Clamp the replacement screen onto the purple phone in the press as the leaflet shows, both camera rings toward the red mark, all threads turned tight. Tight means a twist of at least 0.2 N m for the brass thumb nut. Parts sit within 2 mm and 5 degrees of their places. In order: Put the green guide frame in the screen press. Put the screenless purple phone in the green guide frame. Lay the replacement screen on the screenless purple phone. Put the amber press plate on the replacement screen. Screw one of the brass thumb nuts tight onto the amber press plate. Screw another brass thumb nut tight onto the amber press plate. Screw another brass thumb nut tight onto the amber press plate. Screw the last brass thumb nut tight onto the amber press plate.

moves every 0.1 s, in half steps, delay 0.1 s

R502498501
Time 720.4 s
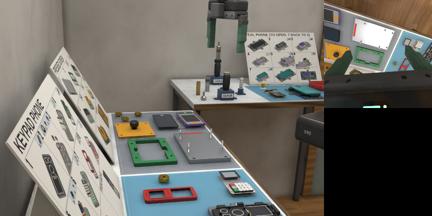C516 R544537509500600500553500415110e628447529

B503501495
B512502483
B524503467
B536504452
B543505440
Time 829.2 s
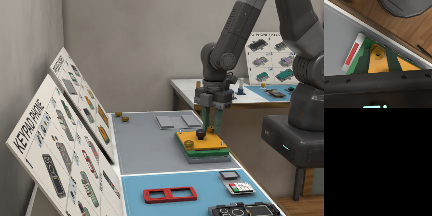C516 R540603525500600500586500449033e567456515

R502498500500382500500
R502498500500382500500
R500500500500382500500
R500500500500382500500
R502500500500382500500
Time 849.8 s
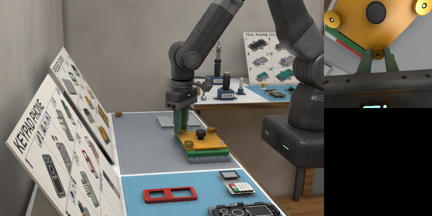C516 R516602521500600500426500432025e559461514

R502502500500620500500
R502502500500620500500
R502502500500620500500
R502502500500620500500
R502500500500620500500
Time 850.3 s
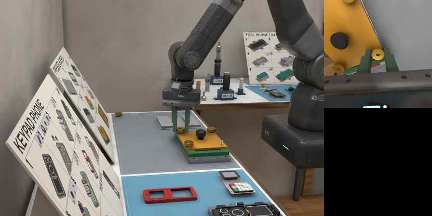C516 R516602521500600500407500537025e558461514

R502500500500620500500
R502500500500610500500
R502500500500568500500
R502500500500524500500
hold
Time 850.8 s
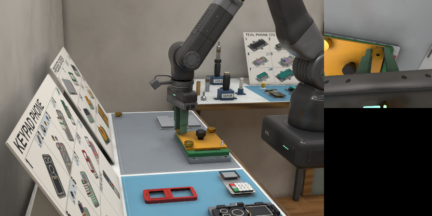C516 R516602521500600500458500591025e558461514

hold
R502500500500500500510
R502500500500500500508
hold
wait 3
R502500500500492500500
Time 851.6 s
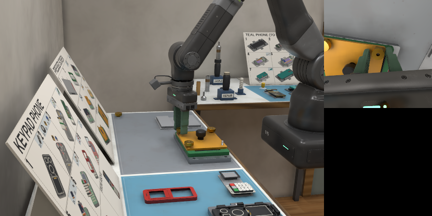C516 R516602521500600500458500591033e558461514

R502498500500450500500
R500498500500406500500
R500498500500386502500
R502500500500382500500
R504498501500382500500
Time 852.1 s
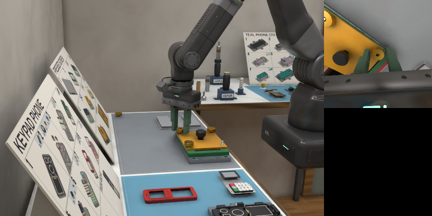C516 R515602521500600500409500542033e558461513

R502498500500382500500
R502498500500382500500
R502500500500382500500
R502500500500382500500
R502498500500382500500
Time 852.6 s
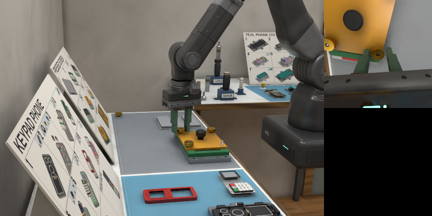C516 R516602521500600500422500437033e558461514

R502498500500382500500
R502498500500382500500
R502500500500382500500
R500500500500382500500
R500498500500382500500
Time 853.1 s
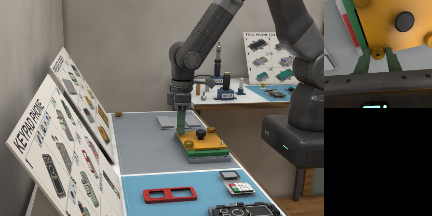C516 R516602521500600500523500403033e558461514

R502498500502382500500
R502498500502382500500
R502500500500382500500
R502500500500382500500
R502498500500382500500
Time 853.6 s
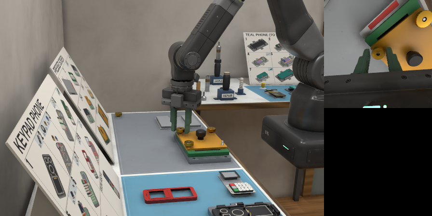C516 R515602521500600500598500479033e558461513

R502498500500382500500
R502498500500384500500
R502500500500382500500
R502500500500382500500
R502498500500382500500
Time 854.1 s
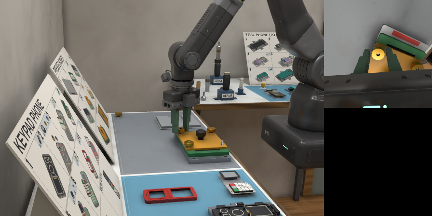C516 R516602521500600500562499579033e558461513

R502498500500390500484
R502498500500432500500
R502500500500476500500
hold
R502500500500510500490
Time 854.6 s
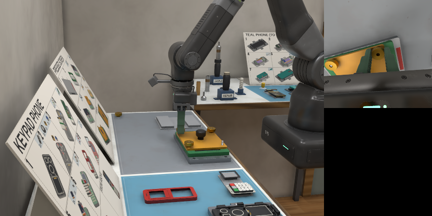C516 R516602521500600501502499600025e558461513

R502500500500550500490
R502500500500594502490
R502500500500614502500
R502500500500618500500
R502500500500618500500
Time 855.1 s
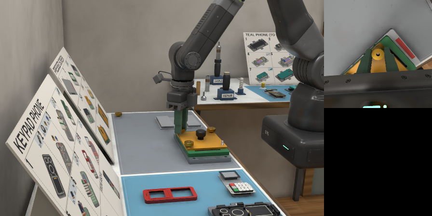C516 R516602521500600501566500575024e558461513

R502500500500618500500
R502500500500618500500
R502500500500618502500
R502500500500618502500
R502500500500618500500
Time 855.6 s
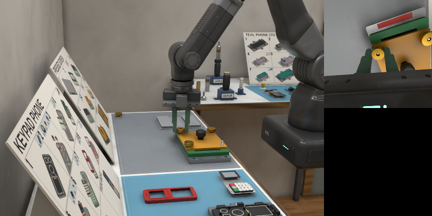C516 R516602521500600500596500473024e558461513

R502500500500618500500
R502500500500618500500
R502500500500618500500
R502500500500618502500
R502500500500618502500
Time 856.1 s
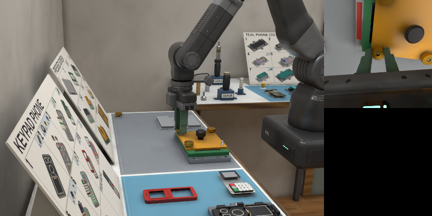C516 R516602521500600500517500402024e558461514

R502500500500618500500
R502500500500618500500
R502500500500618500500
R502500500500618500500
R502500500500618500500
